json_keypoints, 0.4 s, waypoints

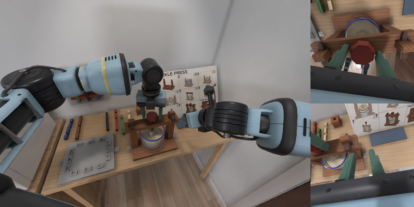R 531 -37 230, 63 34 -70, 48 -88 0, 30. L 530 118 203, 0 0 -100, 15 -99 0, 60. Base. Camera 159 19 593, 75 17 -64, 22 -98 0
{"right": {"points": [455.1, -78.1, 313.5, 518.8, -15.0, 230.0, 542.7, -58.7, 230.1]}, "left": {"points": [529.3, 117.7, 323.3, 535.5, 78.1, 203.4, 523.9, 157.0, 203.3]}, "base": [0.0, 0.0, 0.000]}

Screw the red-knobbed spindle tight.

{"right": {"points": [455.2, -78.2, 313.0, 518.9, -15.1, 229.4, 542.8, -58.8, 229.5]}, "left": {"points": [529.3, 117.4, 323.3, 564.1, 97.3, 203.4, 495.5, 137.9, 203.2]}, "base": [0.1, 0.0, 0.000]}
